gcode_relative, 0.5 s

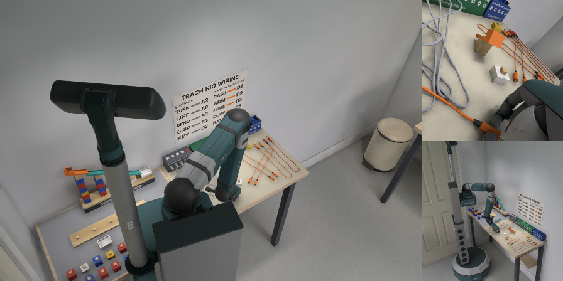R 308 -291 -3, 5 6 -100, 53 -85 -2, 1, tips 18 34 106, 19 56 107, 6 45 63. Base. Camera -613 160 1449, 66 -24 -71, -34 -94 1

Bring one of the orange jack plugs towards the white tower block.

G91 G1 X0.0 Y0.0 Z0.0 A0.0 B0.0 C0.0 S15.2
M100 (thumb) -1.8 -13.5 2.3
M100 (index) -3.0 14.7 0.5
M100 (middle) 0.0 -2.1 7.0
